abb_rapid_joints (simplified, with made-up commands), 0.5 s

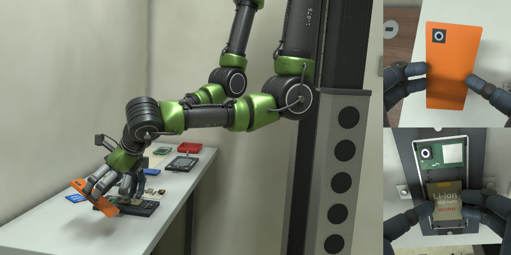R joints -30 7 71 34 -50 123, 463 51 20, 1 1 -100, -34 -94 -1, 31, tips 0 -24 130, 12 24 131, -12 24 131. L joints 10 -3 90 41 -79 44, 544 213 93, 57 0 -82, -28 -94 -19, 45, tips 0 31 129, 12 -31 131, -12 -31 131. Torso joints 779. Base. Camera 442 1075 410, -13 -98 -17, -99 13 5
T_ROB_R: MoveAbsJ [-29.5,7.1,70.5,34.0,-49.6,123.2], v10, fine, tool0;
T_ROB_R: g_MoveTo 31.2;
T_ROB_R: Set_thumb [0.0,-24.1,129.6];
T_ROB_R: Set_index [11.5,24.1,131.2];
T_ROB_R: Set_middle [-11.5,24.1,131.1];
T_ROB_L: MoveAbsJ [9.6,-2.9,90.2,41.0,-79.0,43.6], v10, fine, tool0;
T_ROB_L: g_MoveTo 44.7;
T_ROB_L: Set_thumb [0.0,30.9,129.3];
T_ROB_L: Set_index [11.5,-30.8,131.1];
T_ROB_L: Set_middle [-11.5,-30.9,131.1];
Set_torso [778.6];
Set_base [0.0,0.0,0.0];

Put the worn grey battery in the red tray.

T_ROB_R: MoveAbsJ [-29.5,7.0,71.1,33.8,-50.0,123.5], v10, fine, tool0;
T_ROB_R: g_MoveTo 15.5;
T_ROB_R: Set_thumb [0.0,-14.9,125.6];
T_ROB_R: Set_index [11.5,16.7,127.9];
T_ROB_R: Set_middle [-11.5,17.1,128.3];
T_ROB_L: g_MoveTo 29.2;
T_ROB_L: Set_thumb [0.0,7.6,117.2];
T_ROB_L: Set_index [11.5,-11.7,122.1];
T_ROB_L: Set_middle [-11.5,-11.8,122.1];
Set_base [0.2,0.1,0.0];
